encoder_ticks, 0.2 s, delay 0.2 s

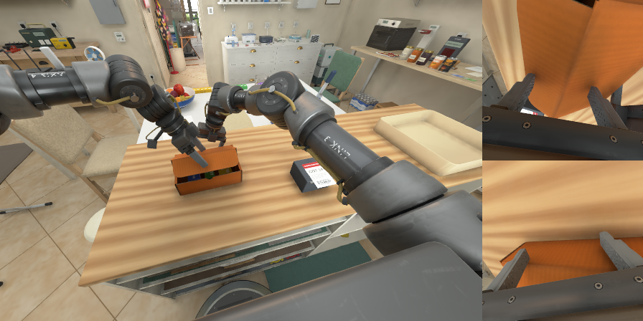R joints 99 -6 -135 44 -34 48 -15, 687 6 60, -1 38 -93, 1 -93 -38, 108. L joints 109 16 -106 89 -54 30 86, 543 15 161, -10 -43 -90, 99 2 -12, 82. Torso joints 689. Base. Head -14 46. Camera 128 -17 546, 67 -17 -72, -24 -97 0
3180,1978,512,2547,1666,2599,1876,108,3286,2226,841,3065,1438,2384,3028,82,689,0,0,2048,1889,2572

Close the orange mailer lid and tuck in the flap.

3165,1980,548,2536,1618,2578,1833,108,3285,2224,840,3064,1439,2381,3027,81,689,0,0,2048,1891,2572
